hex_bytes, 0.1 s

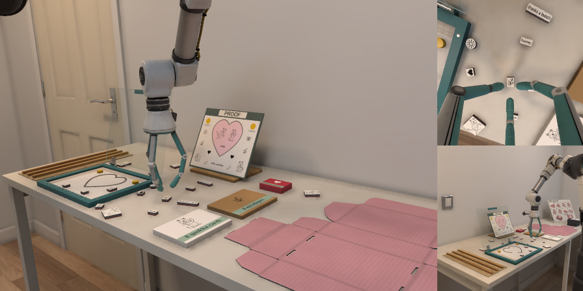R -161 345 1015, 0 100 0, 67 0 -75, 28, tips 0 -20 200, 18 10 200, -18 10 200. Base. Camera 394, -1 23 97, 100 4 0

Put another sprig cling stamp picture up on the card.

800800800800800800D60800800800800800800800800800800800800
